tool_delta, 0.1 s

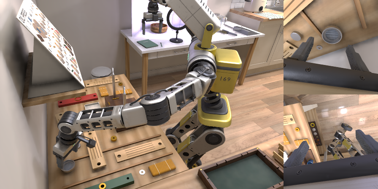R 75 408 1342, 0 100 0, 91 0 42, 110. L -281 663 531, -23 97 10, -39 0 -92, 76. Base. Camera 1539, 1 56 83, 100 -2 0

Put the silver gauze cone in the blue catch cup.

R500501500 L499502503500499500500 B500500500
